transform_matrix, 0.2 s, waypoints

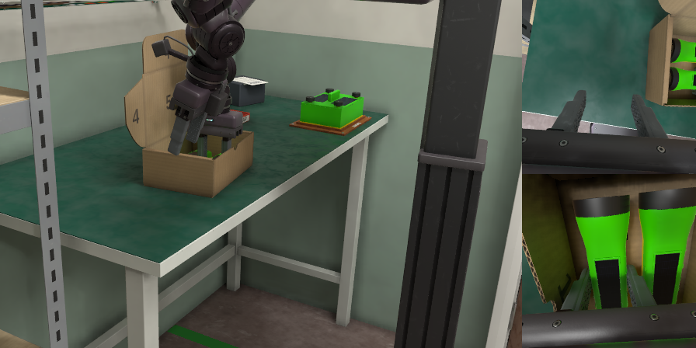R 376 10 27, 0 0 -100, 100 2 0, 41. L 335 227 145, 34 -8 -94, -1 -100 8, 56. Base. Camera -151 1157 458, 32 -89 -33, -93 -36 4
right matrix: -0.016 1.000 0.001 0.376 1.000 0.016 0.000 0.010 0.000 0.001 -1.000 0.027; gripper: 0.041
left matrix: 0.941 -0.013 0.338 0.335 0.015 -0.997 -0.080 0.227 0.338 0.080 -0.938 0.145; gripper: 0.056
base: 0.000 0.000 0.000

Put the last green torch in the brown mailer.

right matrix: -0.016 1.000 0.001 0.375 1.000 0.016 0.001 0.010 0.001 0.001 -1.000 0.028; gripper: 0.051
left matrix: 0.941 -0.013 0.339 0.335 0.015 -0.997 -0.079 0.227 0.339 0.080 -0.937 0.145
